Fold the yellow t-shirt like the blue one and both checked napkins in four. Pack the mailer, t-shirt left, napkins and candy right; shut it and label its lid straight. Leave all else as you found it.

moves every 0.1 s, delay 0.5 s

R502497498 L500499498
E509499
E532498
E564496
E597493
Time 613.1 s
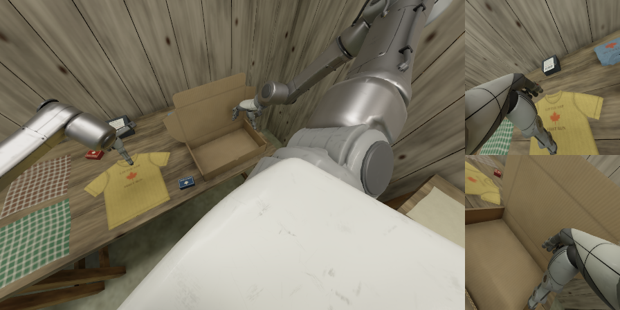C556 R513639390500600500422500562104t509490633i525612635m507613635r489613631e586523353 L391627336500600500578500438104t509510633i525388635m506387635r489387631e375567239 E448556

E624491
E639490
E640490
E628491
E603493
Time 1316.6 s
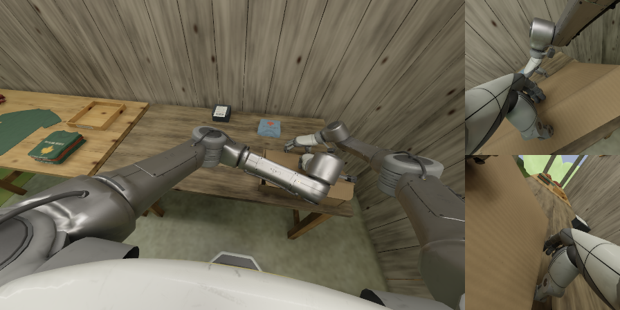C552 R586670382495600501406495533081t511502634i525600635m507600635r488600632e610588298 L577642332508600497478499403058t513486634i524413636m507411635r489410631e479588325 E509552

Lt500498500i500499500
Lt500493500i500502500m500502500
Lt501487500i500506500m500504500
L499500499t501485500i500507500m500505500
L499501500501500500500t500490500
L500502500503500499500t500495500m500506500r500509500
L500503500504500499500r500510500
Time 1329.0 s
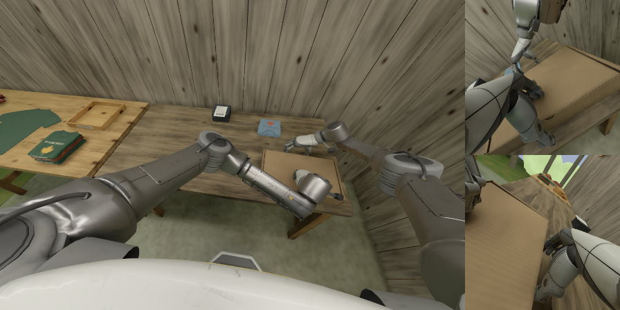C552 R586670382495600501406495533081t511502633i525600635m507600635r488600632e611588298 L576661327508600497478499402085t510500633i525399635m507398636r489397631e481591322 E509552

R501480498 L499489499
R502477498 L499490499
R503475498 L499491499
R504475498 L499492499
R503479497 L499493499
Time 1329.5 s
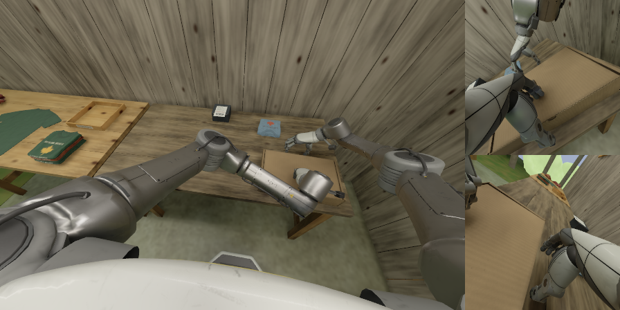C552 R586666384495600501406495533081t511502633i525600635m507600635r488600632e610586299 L575659326507600495478497402086t510500633i525399635m507397636r489397631e480590323 E509552

R501487498
hold
hold
hold
hold
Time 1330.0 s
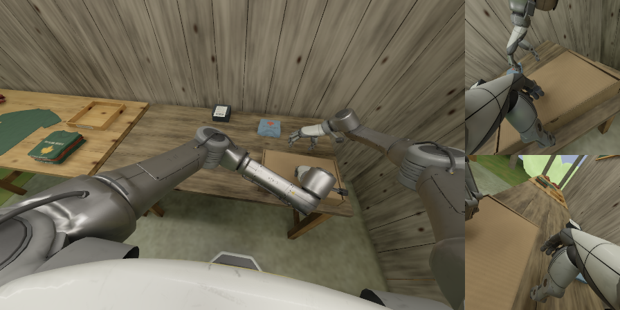C552 R589654384496600502406495533081t511502633i525600635m507600635r488600632e617578297 L575654327507600495478497402085t510500633i525399635m507398635r489397631e480589324 E509552

hold
R499498498
hold
R499499498
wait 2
L498495499i500499500
L498490499501500500500m500499500r500499500
L497488500502500500500t500501500i500498500e500492504
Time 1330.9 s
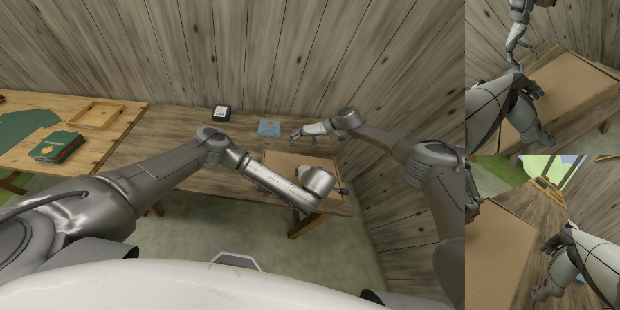C552 R589652384495600501406495533081t511502633i525600635m507600635r488600632e618576297 L575654327507600495478497402085t510500633i525399635m507398635r489397631e480588324 E509552

L496487501502500500500i500499500e499491505
L495487502502500500500i500499500m500499500r500499500e497492505
L494486502502500500500
L493486503502500500500t500501500i500499500
L492487503502500500500
L491487504502501500500t500501500i500499500m500499500r500499500
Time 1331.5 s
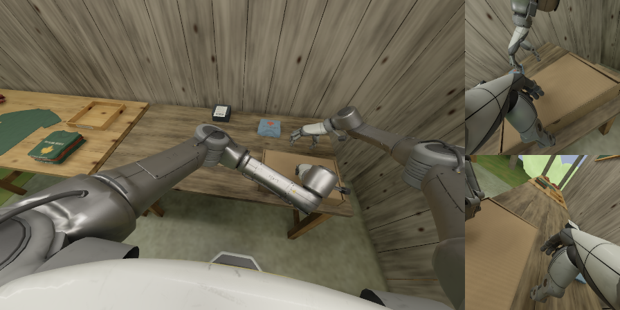C552 R589652383495600501406495533081t511502633i525600635m507600635r488600632e618576297 L575651327508600497478498402087t510500633i525398635m507397635r489397632e480586325 E509552

L489488505503501500500
L488490507503500499500t500501500i500499500m500498500r500498500
L486491507504499499500m500499500r500499500
L482492509505499500500t500501500i500499500m500498500r500498500e487493507
L478493511506499500500m500499500r500499500e483491509
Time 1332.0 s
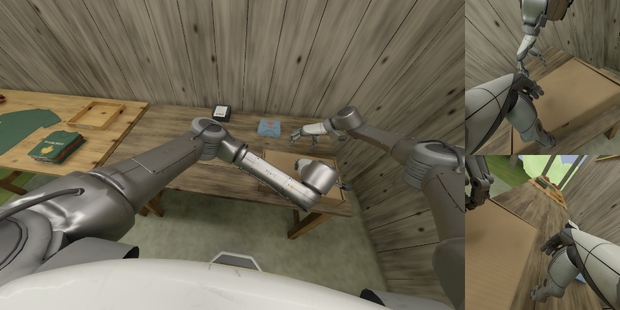C552 R589652383495600501406495533081t511502633i525600635m507600635r488600632e618576297 L572644329508600500478502402089t510502633i525396635m507397635r489396632e477583328 E509552

L473493514507499499500t500501500i500499500m500499500r500499500
L468494517507499499500
L463494520507499499500t500502500i500498500m500498500r500498500
L459495521508499500500t500501500i500499500m500499500r500499500e463492510
L456495523508499500500t500501500i500499500m500498500r500498500e460489509
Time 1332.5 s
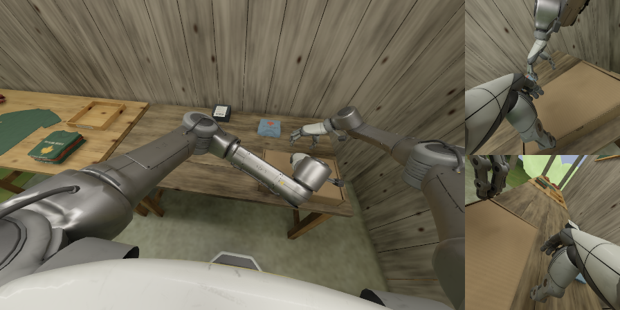C552 R589653383495600501406495533081t511502633i525600635m507600635r488600632e618576297 L565639333509599507478509403092t510503633i525395635m507395635r489394632e471580332 E509552

L455495525507499499500m500499500r500499500e457490507
L454496526507499499500t500501500i500499500m500499500r500499500e456492504
L454497527508499500500e456492502
L455497527508499500500t500502500i500499500m500498500r500499500e457490500
L457498526508499499500t500500501m500499500e459492497
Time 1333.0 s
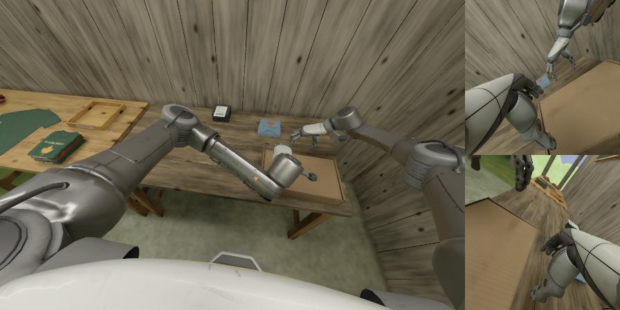C552 R589653383495600501406495533081t511502633i525600635m507600635r488600632e619576297 L548636344510597521480523405096t510505633i525392635m507393635r489392632e455577337 E509552

L461499525507499499500t500501500i500499500m500498500r500498500e463495495
L464499525507499499500m500499500e467496494
L466500524508499499500t500501500i500499500e471496494
L468502523508499499500e475499493
L470504523508499499500e478500493
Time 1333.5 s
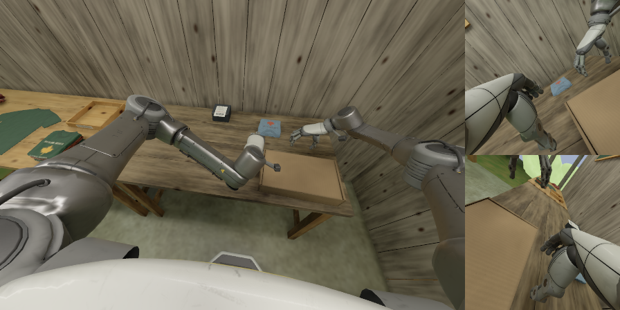C552 R589652383495600501406495533081t511502633i525600635m507600635r488600632e619576297 L524633359511593535482537409099t509507633i525391635m507391635r489391632e431572339 E509552

L471503523508499499500t500501500i500499500m500499500r500499500e480500493
L472504523507499499500e482501493
L473505522507499499500e486502494
L475506521507499499500e490503495
L477506521507499499500
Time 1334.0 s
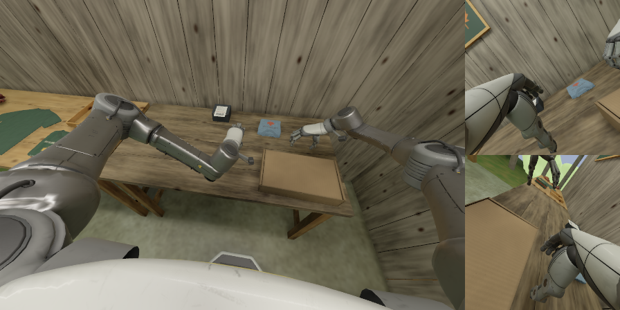C552 R589653383495600501406495533081t511502633i525600635m507600635r488600632e619576297 L505634374512587548484549414103t509508634i525389635m507390635r489389632e413570336 E509552

L478506520507499499500
L478507520506499499500m500499500r500499500
L480507519506499500500e497505497
L482507518506499500500e500506498
L484507516505499499500e500506498
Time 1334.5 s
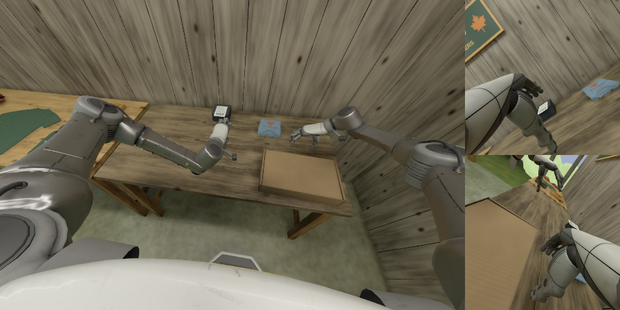C552 R589652383495600501406495533081t511502633i525600635m507600635r488600632e619576297 L491636387512579559486561422104t509509633i525388635m507389635r489388632e404570332 E509552

L484507516505499499500t500501500i500499500e502507499
L486506515505499499500
L487506513504499499500
L488505512504500500500
L490504511504500500500
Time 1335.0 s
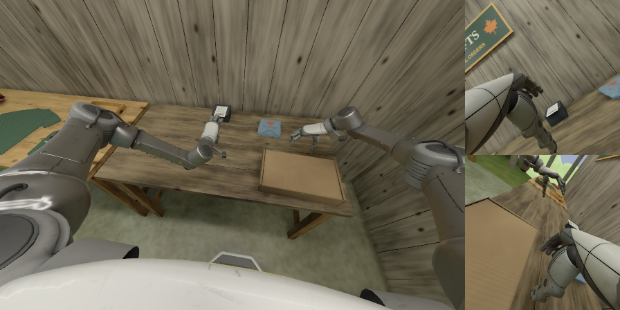C552 R589652383495600501406495533081t511502633i525600635m507600635r488600632e619576297 L480640399512572568488570429104t509509633i525388635m507388635r489387632e400573329 E509552

L494503506
hold
L499499499
hold
hold
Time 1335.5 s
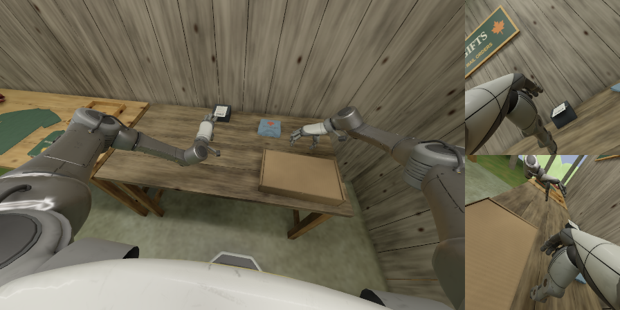C552 R589652383495600501406495533081t511502633i525600635m507600635r488600632e619576297 L473644407512566574490575435104t509510633i525387635m507388635r489387632e400576328 E509552

Lr500501500
Lm500499500r499522500
Lr499552485
Lr500564453
Lr501540444
Lr502513463
Lr501500485
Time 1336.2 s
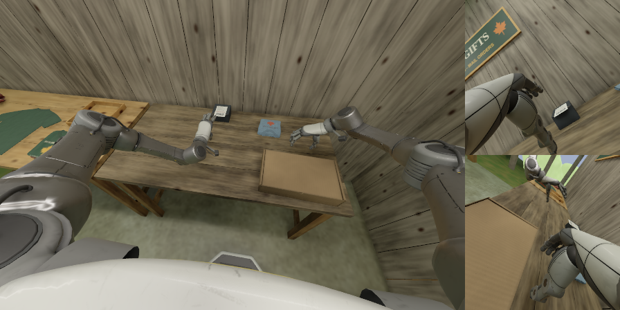C552 R589652383495600501406495533081t511502633i525600635m507600635r488600632e619576297 L471645409512564575490576436104t509510633i525387635m507388635r489387632e400577328 E509552

Lr500500495
Lr500500497
hold
R500498498 L500498499
Re498504503 Le501502502
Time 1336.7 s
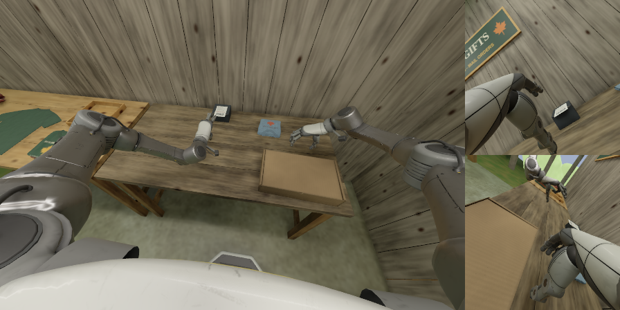C552 R589652383495600501406495533081t511502633i525600635m507600635r488600632e619576297 L471645409512564575490576436104t509510633i525387635m507387635r489457577e400577328 E509552

R499498499e499505503 Le500503502
Re499506503 Le499504502
Re499506502 Le499504502
R500498498e500507502 Le498506501
Re501508502 Le497507501
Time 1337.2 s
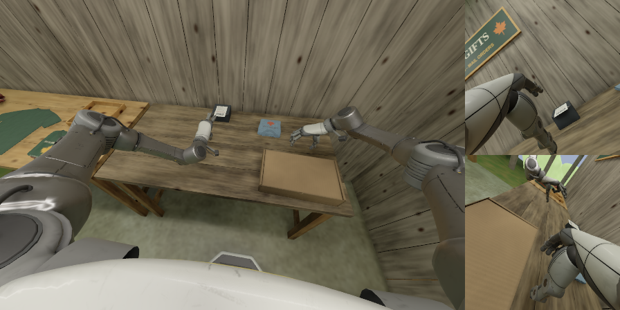C552 R590652383495600501406495533081t511502633i525600635m507600635r488600632e619576297 L471644409512564575490576436104t509510633i525387635m507387635r489457571e400577328 E509552

Re501509502 L499498499e497507501
Re501509502 Le497507501
Re501509502 Le497507501
Re501510502 Le497508501
Re501511502 Le497509501
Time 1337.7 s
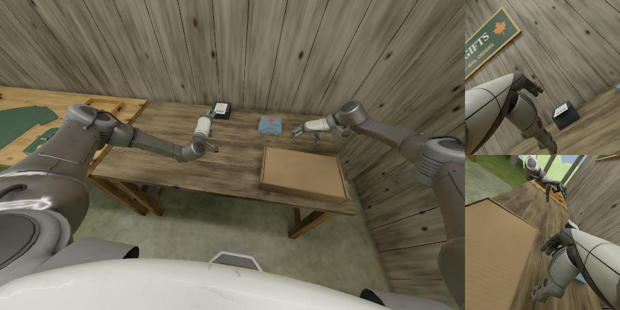C552 R590645383495600501406495533081t511502633i525600635m507600635r488600632e622571296 L471638409512565575490576436104t509510633i525387635m507387635r489457571e398572328 E509552

Re500511502 Le496509500
Re500510502 Le497509500
Re500510502 Le497509500
Re499512502 Le497509500
Re499511503 Le498508500
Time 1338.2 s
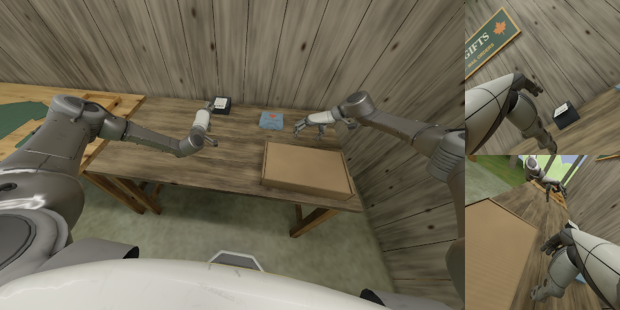C552 R590635383496600501406495533081t511502633i525600635m507600635r488600632e625565295 L471627409512565575490576436104t509510633i525387635m507387635r489457571e395565329 E509552

Re499511503 Le498508500
Re499511503 Le498509500
Re499511503 Le498509500
Re499512503 Le498510499
Re498513503 Le497509500
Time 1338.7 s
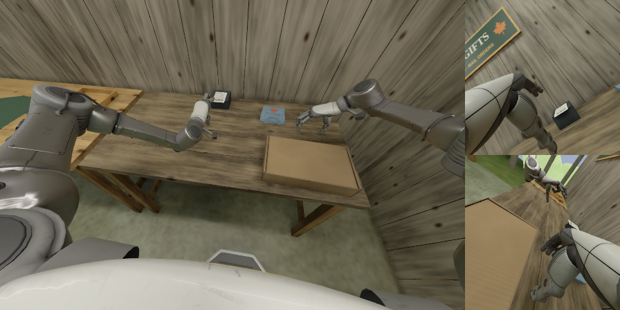C552 R589624383495600501406495533081t511502633i525600635m507600635r488600632e627559294 L471616409512565575490576436104t509510633i525387635m507387635r489457571e392558328 E509552

Re498513503 L500499499e498509499
Le499508500
Re497509503 Le499507500
R500500499e497508503 Le500506500
Re497508504
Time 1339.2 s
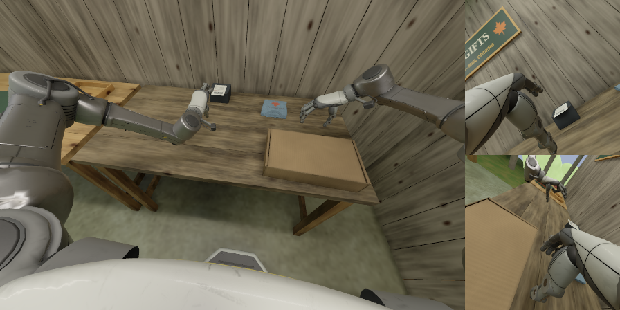C552 R590612383495600501406495533081t511502633i525600635m507600635r488600632e628551294 L471605409512565575490576436104t509510633i525387635m507387635r489457571e390550327 E509552

Re497506503 L499500499e500506500
hold
hold
hold
hold
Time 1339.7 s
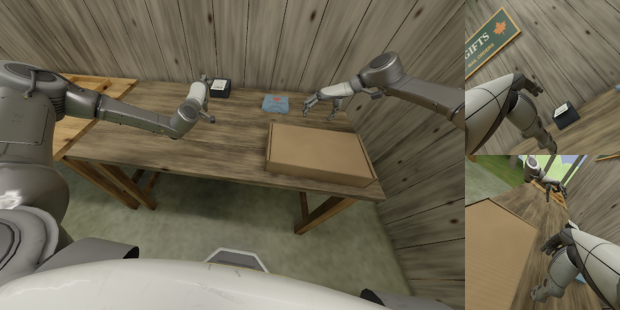C552 R590604383495600501406495533081t511502633i525600635m507600635r488600632e629547294 L471596409512565575490576436104t509510633i525387635m507387635r489457571e388545327 E509552

hold
L500502503501500500500t500498501i500501500m500501500
L500505507t501496501i500504501m500504500
L500507510502500500500t501495501i500505501m500505500
L501506511t500497500i500506500m500505500
L501507513502500499500m500505500
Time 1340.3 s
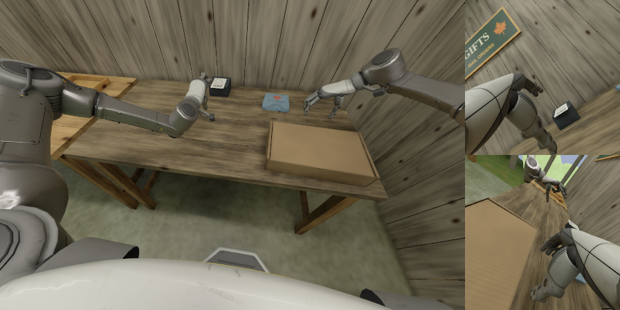C552 R590602384495600501406495533081t511502633i525600635m507600635r488600632e629547294 L471595409512564576490576436104t509510633i525387635m507387635r489457571e388545326 E509552

L500508514502500499500t500498500i500503500m500505500e510508506
L500508514502500500500t501495500i501504500m500505500
L501508515503500500500t499504499i501504500m500505500
L501509515503499500500t499508499i500504500m500505500
L501509516503500499500i500504500m500505500
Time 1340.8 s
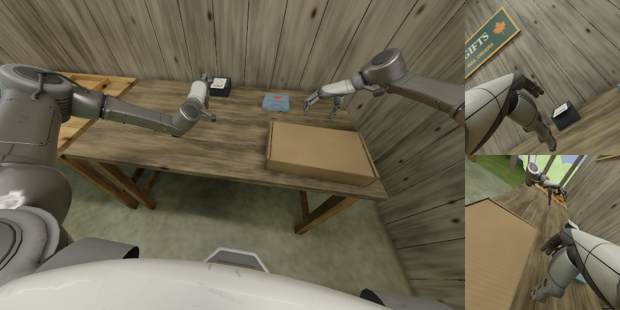C552 R590603383495600501406495533081t511502633i525600635m507600635r488600632e629547294 L472598415512563577490578438095t509506634i525395636m507393635r489457571e390548327 E509552

L501508516503500499500i500504500m500505500
L501509516i500504500m500505500e515511507
L501508516503500500500i500504500m500505500e516510507
L501507516504500499500i500504500m500505500e517512507
L500507516503500499500i500504500m500504500e516513506
